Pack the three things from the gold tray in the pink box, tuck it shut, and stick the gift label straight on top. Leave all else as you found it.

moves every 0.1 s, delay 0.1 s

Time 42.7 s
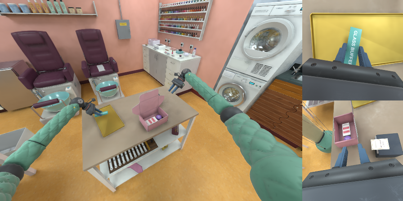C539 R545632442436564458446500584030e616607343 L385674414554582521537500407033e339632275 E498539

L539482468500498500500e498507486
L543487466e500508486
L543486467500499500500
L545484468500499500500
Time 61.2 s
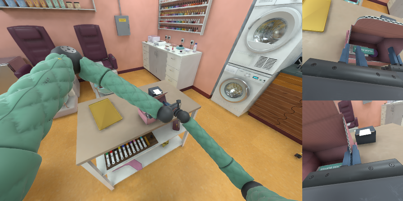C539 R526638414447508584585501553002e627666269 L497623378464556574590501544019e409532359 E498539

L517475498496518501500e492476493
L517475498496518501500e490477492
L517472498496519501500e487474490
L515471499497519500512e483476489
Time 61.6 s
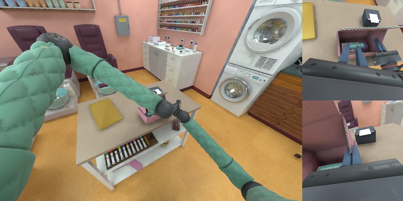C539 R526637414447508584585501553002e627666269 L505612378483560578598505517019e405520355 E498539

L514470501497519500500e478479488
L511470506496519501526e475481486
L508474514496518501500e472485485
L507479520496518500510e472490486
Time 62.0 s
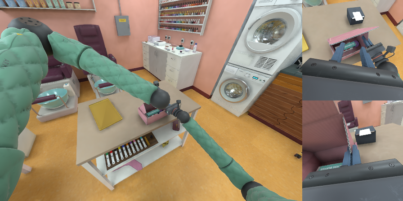C539 R527638414447508584585501553002e627666270 L510600381505564576599506489045e395510349 E498539

L505486523496518500500e473496488
L502491524496519501506e474499489
L500495523496519501500e476502490
L499497521496519500500e478501490
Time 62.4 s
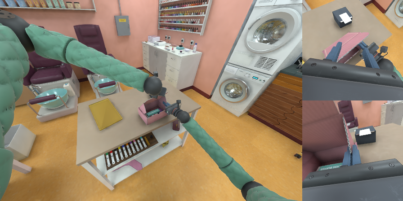C539 R527638414447508584585501553002e627666269 L512597391524569568592506462061e384507343 E498539

L498500519497518500500e482502492
L496501517497519500500e485501492
L494504515496519501500
L492505514496519501503
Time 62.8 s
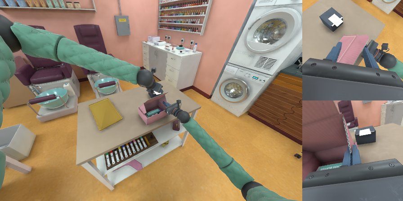C539 R527637414447508584585501553002e628666269 L511598399540573555578504437061e378506339 E498539

L491507512496518501500
L490507510496518501500e498496497
L491506508497515501500e494507500
L492505505498512500500
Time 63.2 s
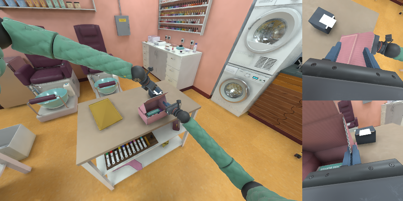C539 R527637414447508584585501553002e628666269 L507601405551576539559501420064e374504337 E498539

L495503502499507500500
hold
hold
hold
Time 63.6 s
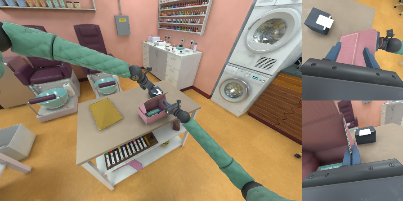C539 R527637414447508584585501553002e628666269 L506602405554577535554500416064e373505337 E498539

hold
hold
L498499498
hold
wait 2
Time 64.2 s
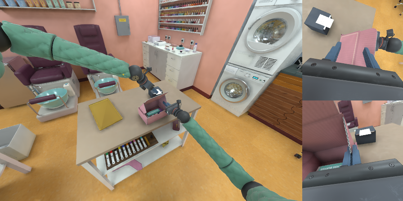C539 R527637414447508584585501553002e628666269 L506602405554577535554500416064e373506336 E498539

L503502494500501500500
L506506489
L507508486501501501500
L507508486503501502500
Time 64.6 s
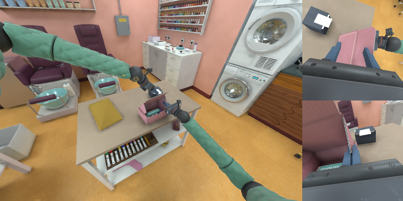C539 R527637414447508584585501553002e628666269 L508604403554577535554501416063e374506337 E498539

L507509487504501502500
L506511488504501502500e508509509
L504514489504500503500e508513510
L503515491505500503500e506516510
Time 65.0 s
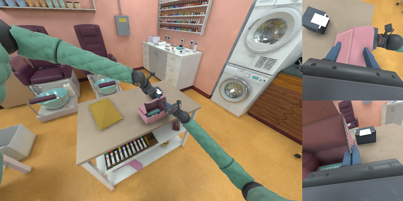C539 R527638414447507584585501553002e628666269 L511608398552576539553508415063e376510340 E498539

L501516494505501503500
L500517496504501503500
L498518499504500503500
L496518501503500503500
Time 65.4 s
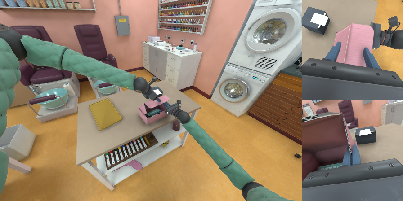C539 R527638414447507584585501553002e628666269 L511615397549575544552515416063e376517343 E498539

L495517504499501501500e506510506
L494515505496501498500e506505504
L494514505495500497500
L494514506496500498500
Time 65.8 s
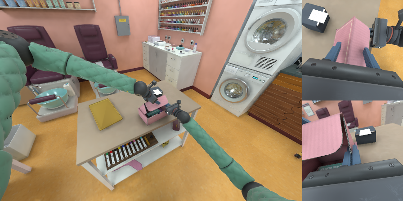C539 R527638414447508584585501553002e628666269 L510622399550576543552513416064e376521344 E498539

L496509504
hold
hold
L498501499500500501497
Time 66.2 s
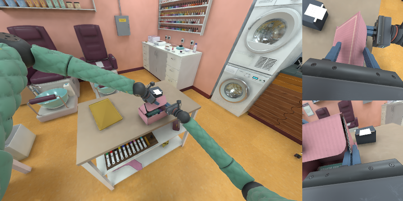C539 R527638414447508584585501553002e628666269 L509624401551576540552510415064e376521344 E498539

hold
hold
L499501500500500500497
hold
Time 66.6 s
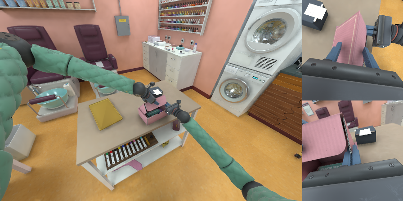C539 R527638414447508584585501553002e628666270 L509625401551576540552510415058e376521344 E498539

L499500500500500500497
hold
L499500500501499500497
hold
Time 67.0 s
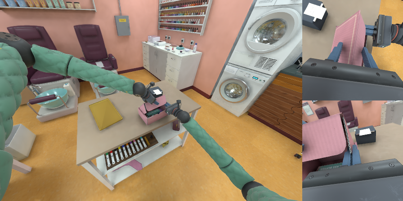C539 R527638414447508584585501553002e628666270 L509625401551576540552510415054e376522344 E498539

L499499499500500500497
hold
L500499498500500500497
hold
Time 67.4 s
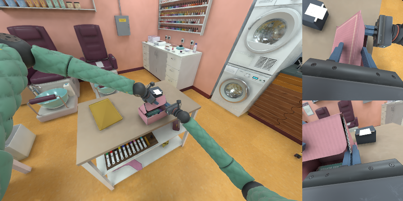C539 R527638414447508584585501553002e628666269 L509625401551576541552510416050e376522344 E498539

L500499498499500500497
hold
L500499498500501500497
hold
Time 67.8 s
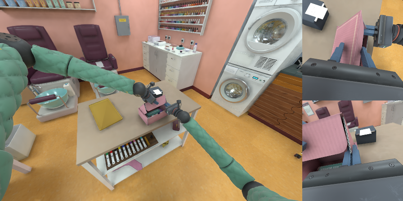C539 R527638414446508584584502554002e628665269 L509625401550576541553511416046e376522344 E498539

hold
hold
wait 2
R500498499500500500500 L499499499500500500500
hold
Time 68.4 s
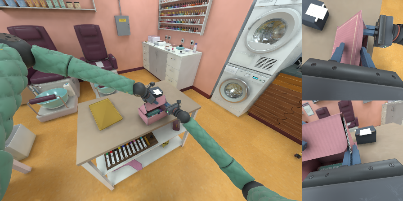C539 R527638414446508584584502554002e629665269 L509625401550576541553511416046e376522344 E498539

hold
hold
hold
R499498499500500500516
hold
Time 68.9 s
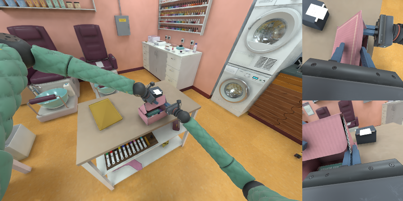C539 R527638414446509584584502554008e629665270 L509625401550576541552511416046e376522344 E498539

L500499498
hold
R502498495
R508497485e495508485
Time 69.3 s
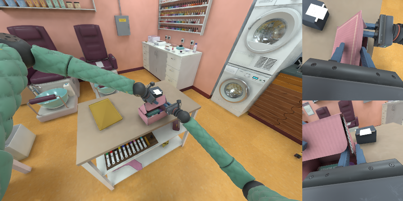C539 R527638413446508584584502554018e629665269 L509625401550576541552511416046e376522344 E498539

R515497474e493513469
R521496464e495514458
R524495462e496512456 L500500498501500501500
R521497467e500507463 L501503496504500503500
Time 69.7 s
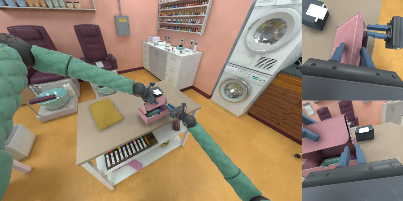C539 R536636400446509584584502554018e627671251 L509625401550576542552512416045e376522344 E498539

R515499476e506500476 L503507494507500505500
R507499489e506497492 L504510492511500507500
Re502499502 L504512492513500508500
L504513492513500508500
